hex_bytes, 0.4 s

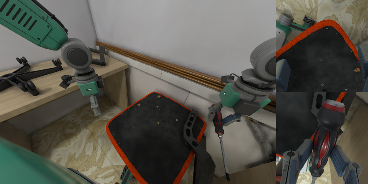R 281 283 184, 0 100 1, 91 1 -41, 30. L -179 305 278, 0 100 0, -34 0 94, 99. Base. Head 23 40. Camera 1134, 0 65 76, 100 0 0

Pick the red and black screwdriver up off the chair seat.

69A8D67628018007E0FFF7F87FD8037F27FD602259800800800800800
